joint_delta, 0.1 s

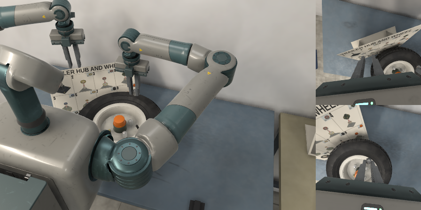R joints 98 27 -89 113 -83 91 -95, 528 -70 264, 2 0 -100, 2 -100 0, 18. L joints 105 44 -91 110 -77 95 -94, 560 220 323, 0 0 -100, 34 -94 0, 27. Torso joints 747. Base. Camera -279 -412 1086, 67 20 -72, 29 -96 1

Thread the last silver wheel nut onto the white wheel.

R511466511583527489622482 B500500500
